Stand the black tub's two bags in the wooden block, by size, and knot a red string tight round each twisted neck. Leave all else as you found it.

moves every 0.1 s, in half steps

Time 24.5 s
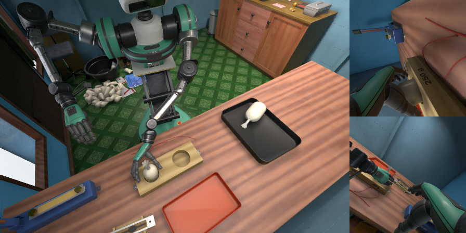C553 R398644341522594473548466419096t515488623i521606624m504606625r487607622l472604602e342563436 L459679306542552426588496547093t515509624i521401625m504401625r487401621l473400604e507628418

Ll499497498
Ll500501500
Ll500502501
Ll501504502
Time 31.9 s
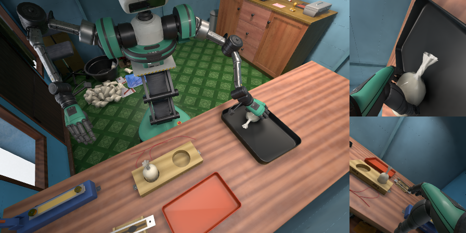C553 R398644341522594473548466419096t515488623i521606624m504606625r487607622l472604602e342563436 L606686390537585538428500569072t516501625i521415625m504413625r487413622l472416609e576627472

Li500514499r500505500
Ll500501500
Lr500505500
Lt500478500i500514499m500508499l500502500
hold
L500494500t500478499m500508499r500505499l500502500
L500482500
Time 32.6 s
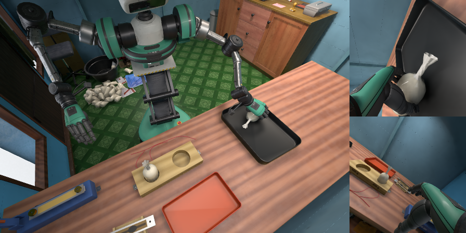C553 R398644341522594473548466419096t515488623i521606624m504606625r487607622l472604602e342563436 L606686390536585538428500569064t516497625i521419625m504418625r487418621l472419609e576627473

L498460498
L495436495498500502500i500513499r500504500l500501500
L479426489495502505500
L463426478490502511500
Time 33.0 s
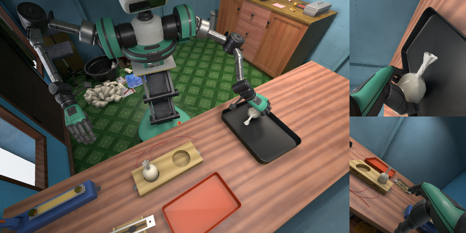C553 R398643341522594473548466419096t515488623i521606624m504606625r487607622l472604602e342562436 L603674388534587535428500570062t517496625i521420625m504419625r487419621l472420609e578624473

L444436467485502516500
L430450457480502523500e498494484
L420460452478502525500t497480499r501504500e497498481
L418462451476502527500
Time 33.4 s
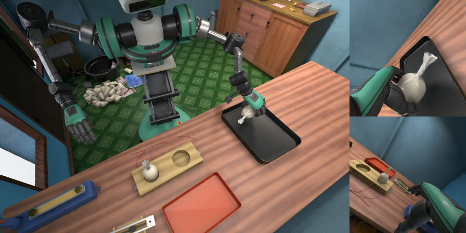C553 R398644341522594473548466419096t515488623i521606624m504606625r487607622l472604602e342563436 L588665379520596522430499571061t516496625i521421625m504419625r488420622l472421609e578622471

L414468451476502527500
L416470451476502527500
L415476449478502527500
L417482449476502527500
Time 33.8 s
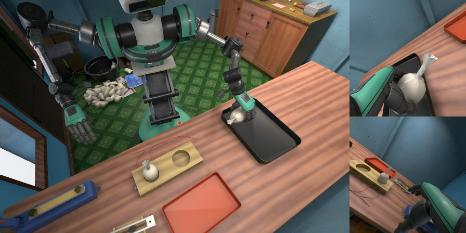C553 R398644341522594473548466419096t515488623i521606624m504606625r487607622l472604602e342563436 L570660367501600505431497572061t515496625i521421625m504419625r488420622l472421609e575625466

L415488449476502527500
L414494451476502527500e483522479
L414496451476504527500e481522481
L414498451476504527500e479526481
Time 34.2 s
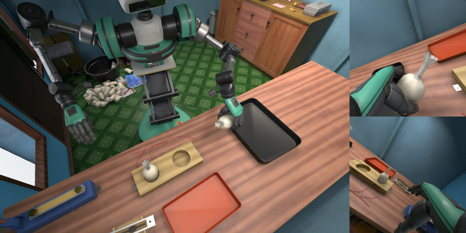C553 R398643341522594473548466419096t515488623i521606624m504606625r487607622l472604602e342563436 L551659356481597487433497575061t514496625i521421625m504419625r488419622l472421609e571630461

L415496449474502528500e475530480
L415498449474502528500t501480499i500511498e471532479
L417496449476502527500e467532479
L414498451476502527500e465534479
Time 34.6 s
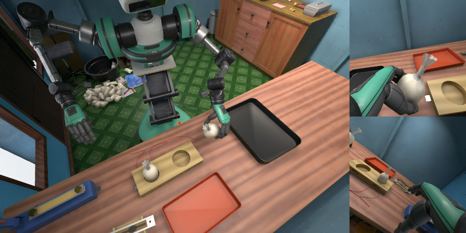C553 R398644341522594473548466419096t515488623i521606624m504606625r487607622l472604602e342563436 L532659344462588471435497576061t514496625i521421625m504419625r488419622l472421609e565637456

L414498451474502526500e461534478
L414502451474502528500e457536479
L415502449474502528500t503480499i500510499r500504499e453534479
L415508449476502527500
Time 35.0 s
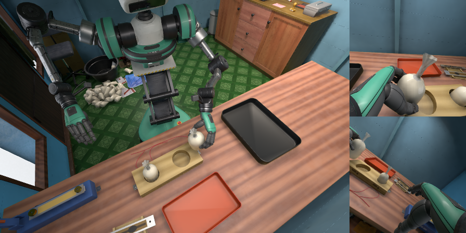C553 R398644341522594473548466419096t515488623i521606624m504606625r487607622l472604602e342563436 L513659333445571457437498578061t515496625i521421625m504419625r488420622l472421609e556645452

L418512451476502525500
L426516457478502523500
L442514467483502518500
L463506478488500512500
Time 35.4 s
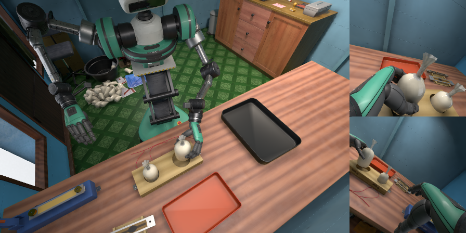C553 R398644341522594473548466419096t515488623i521606624m504606625r487607622l472604602e342563436 L498662324434556449439499579061t515496625i521421625m504419625r488420621l472421609e544651448

L479502489493500507500
L490500497
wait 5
L500496500
hold
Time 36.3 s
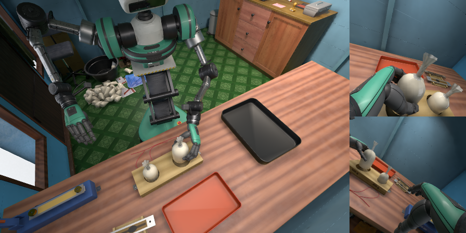C553 R398644341522594473548466419096t515488623i521606624m504606625r487607622l472604602e342563436 L496663323433553448439500579061t515496625i521421625m504419625r488420621l472421609e541652447

hold
L500496502
hold
hold
L499496504
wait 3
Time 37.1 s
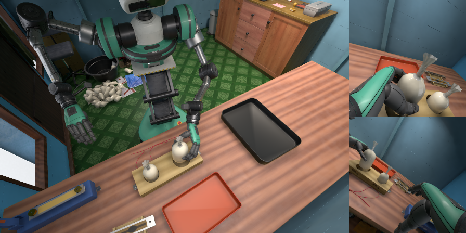C553 R398644341522594473548466419096t515488623i521606624m504606625r487607622l472604602e342563436 L496663323433553448439500579061t515496625i521421625m504419625r488420621l472421609e541652447

L500500502496500499500
L501506504494500497500
L501514506495500495500
L501518504
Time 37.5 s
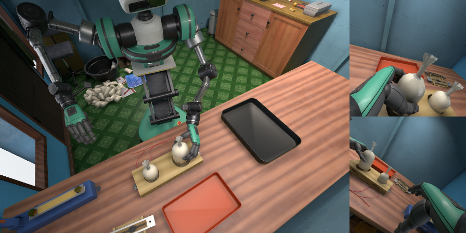C553 R398644341522594473548466419096t515488623i521606624m504606625r487607622l472604602e342563436 L496665324434553447439504579061t515496625i521421625m504419625r488420621l472421609e541653448

L499522504498500498500
L500524502498500500500
L500526502e497504504
L502526500e500504502
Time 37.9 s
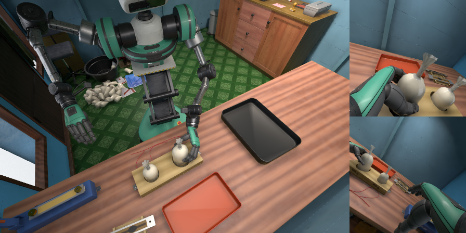C553 R398644341522594473548466419096t515488623i521606624m504606625r487607622l472604602e342563436 L496671324434553446439505579061t515496625i520421625m504419625r488420621l472421609e540655450

L500520502e498504502
L500514502e496502501
L500504502e498500500
Lt503480500m500504500r500504500
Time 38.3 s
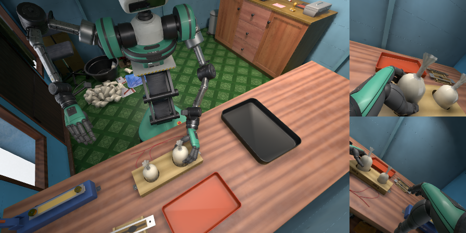C553 R398644341522594473548466419096t515488623i521606624m504606625r487607622l472604602e342563436 L496674324434553446439505579061t516496625i521421625m504419625r488420621l472421609e539655450

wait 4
L500498500t501490500i500505499m500502499r500502500
Lt499500500i500501500m500501500r501500500
Lt500501500i500499500m500499500r500499500l500499500
Lt500501500i500498500m500498500r500498500l500498500
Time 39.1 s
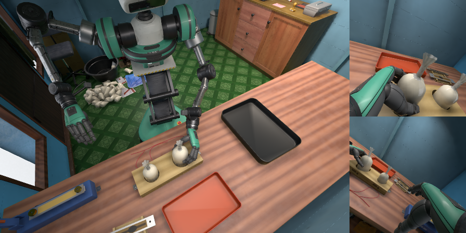C553 R398644341522594473548466419096t515488623i521606624m504606625r487607622l472604602e342563436 L496674323434553446439505579066t516499625i520419625m504418626r487419622l472420609e539655450

Lt501501500i500498500m500497500r500497500l500497500
Lt500501500i500498500m500497500r500497500l500496500
Lt500508500i500487500m500488500r500488500l501491499
Lt500513498i501478499m500482500r500484499l500485496
Lt500510498m500481499r500483500l500484494
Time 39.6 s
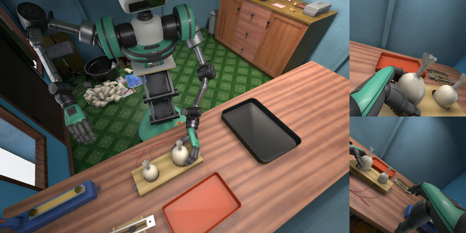C553 R398644341522594473548466419096t515488623i521606624m504606625r487607622l472604602e342563436 L496674324434553446439505579088t516508624i521405625m504406626r487407622l472409608e539655450

Li500492499m500488499l500489495
Lt499501500i500497500r500493500l500494497
Lr500496500
hold
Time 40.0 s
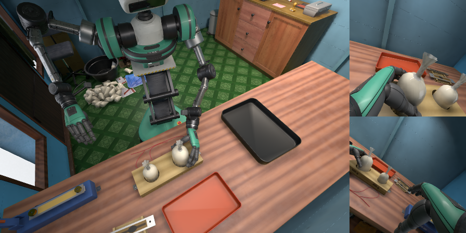C553 R398644341522594473548466419096t515488623i521606624m504606625r487607622l472604602e342563436 L496674324434553446439505579096t515513623i521394624m504394625r487395622l472398603e539655450

Ll500499499
hold
Ll500499500
Ll500500501
hold
